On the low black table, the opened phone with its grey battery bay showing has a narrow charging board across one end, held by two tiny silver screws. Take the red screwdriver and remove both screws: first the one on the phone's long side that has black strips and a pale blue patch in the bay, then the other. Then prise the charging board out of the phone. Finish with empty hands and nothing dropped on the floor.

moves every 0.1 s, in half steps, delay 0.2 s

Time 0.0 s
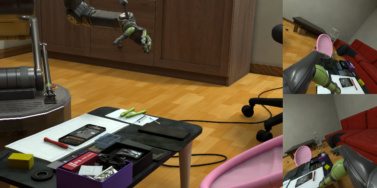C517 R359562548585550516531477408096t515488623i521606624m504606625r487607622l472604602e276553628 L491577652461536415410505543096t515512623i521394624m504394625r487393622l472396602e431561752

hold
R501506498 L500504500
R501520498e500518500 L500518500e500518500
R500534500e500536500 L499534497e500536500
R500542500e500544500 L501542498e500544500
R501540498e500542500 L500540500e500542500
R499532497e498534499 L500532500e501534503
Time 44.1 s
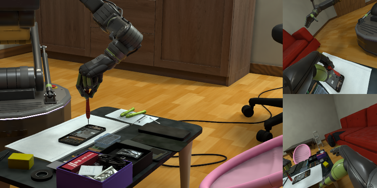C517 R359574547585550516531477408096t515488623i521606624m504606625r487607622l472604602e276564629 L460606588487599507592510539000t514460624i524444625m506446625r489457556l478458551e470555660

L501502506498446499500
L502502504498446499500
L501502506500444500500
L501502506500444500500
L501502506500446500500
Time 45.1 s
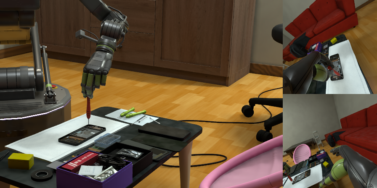C517 R359573547585550516531477408096t515488623i521606624m504606625r487607622l472604602e276564629 L461606589488599494518508598000t514460624i525445625m506446625r489457556l478458551e475566689

L498502503500446500500
L498502503500446500500
L496502502500444500500
L496502502501444498500
L496500502501446498500
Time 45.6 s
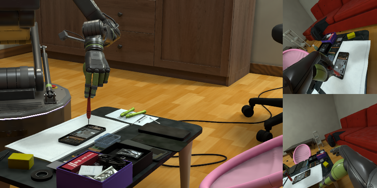C517 R359573547585550516531477408096t515488623i521606624m504606625r487607622l472604602e276564629 L460606590492599488468509594000t514460624i525445625m506446625r489457556l478458551e467574693

L496502502501446498500
L496502502500446500500
L494500501500444500500
L496500500501444498500
L496502500501446498500
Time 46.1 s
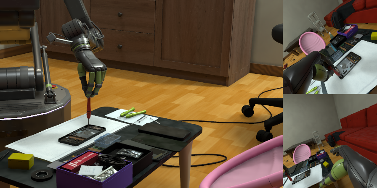C517 R359573547585550516531477408096t515488623i521606624m504606625r487607622l472604602e276564629 L460606590499599485426509566000t514460624i525445625m506446625r489457556l478458551e452582688

L496502500500446500500e469498455
L497500501500444500500e480490452
L498500499503444499500
L497500498503446499500
L498502499500448500500
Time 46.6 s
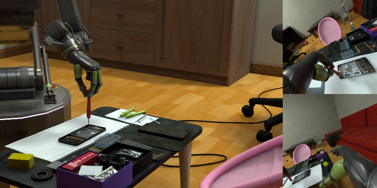C517 R359574547585550516531477408096t515488623i521606624m504606625r487607622l472604602e276564629 L459606590505599486404509526000t514460624i525445625m506446625r489457556l478458551e440583676

L498500499500446500500
L498500499500446500500
L498502499500446500500
L500500500500446500500
L501500498500446500500
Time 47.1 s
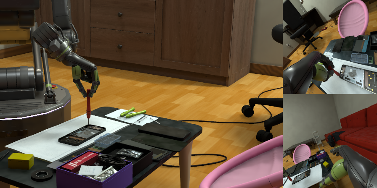C517 R359574547585550516531477408096t515488623i521606624m504606625r487607622l472604602e276564629 L459607590511599492405509470000t514460624i525445625m506446625r489457556l478458551e429579662

L501500498500446500500e457460445
L498500499500450500500e450456445
L497502498500460500500e466460457
L500502500500474500500
L502500501500486500500
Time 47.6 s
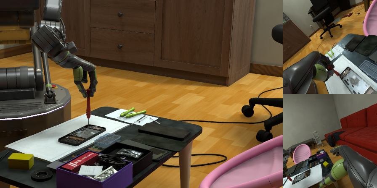C517 R359574547585550516531477408096t515488623i521606624m504606625r487607622l472604602e276565629 L458607589514599498431509428000t514460624i525445625m506446625r489457556l478458551e419569647

hold
hold
hold
L502496501e491498499
L502490501500504500500e487500501
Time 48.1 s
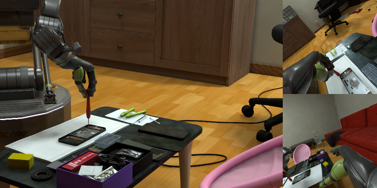C517 R359574547585550516531477408096t515488623i521606624m504606625r487607622l472604602e276565628 L458607589514599500438509422000t514460624i525445625m506446625r489457556l478458551e418565643

L500488500500522500500e497520519
L501488503500544500500e514544545
L504492505498566499500e542562569
L502496504498582499500e570562584
L500498504502590501500
